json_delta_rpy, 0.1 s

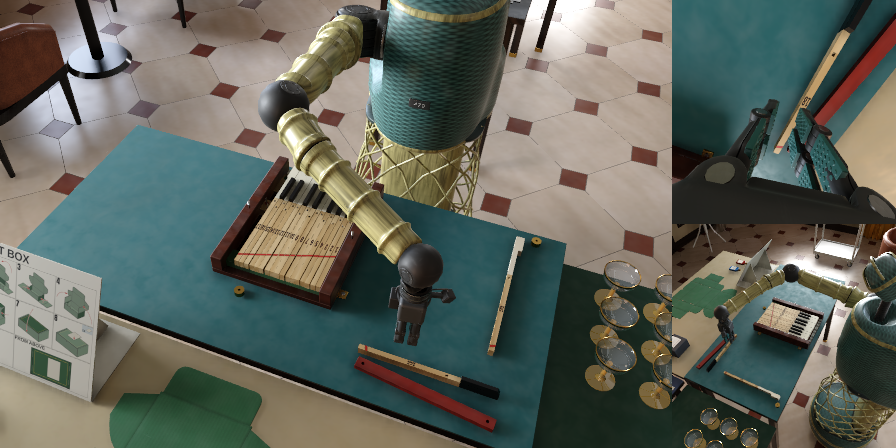R 865 118 897, -1 -1 -100, 100 9 -1, 26. Base. Camera 1642 158 2050, -66 -18 -73, -28 96 2

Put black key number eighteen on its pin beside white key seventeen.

{"arm": {"position": {"x": 8.1, "y": 15.1, "z": -6.4}, "rotation": {"roll": 0.2, "pitch": 0.2, "yaw": -2.8}}}
